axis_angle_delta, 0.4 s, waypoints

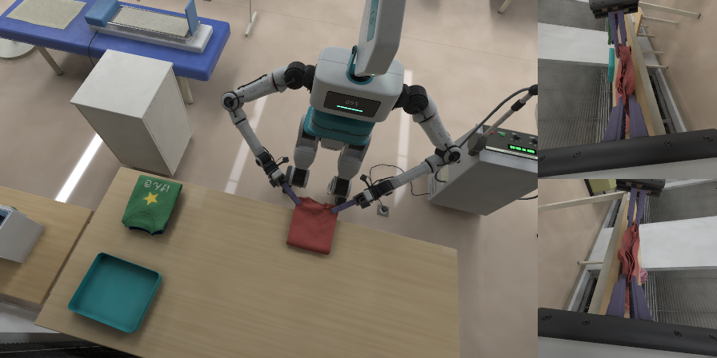R 440 -109 807, 59 79 -18, 28 0 96, 8. L 439 57 807, 59 -79 -18, -29 0 -96, 8. Base. Camera 1007 -133 2100, -45 -9 -89, -25 97 2

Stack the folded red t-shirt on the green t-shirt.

right position: -1.6 2.1 14.6; rotation: 0.01 1.00 0.01 26.8; gripper: 0.7
left position: -1.6 2.4 14.7; rotation: -0.01 1.00 0.00 26.3; gripper: 0.4
base: 0.0 0.0 0.0
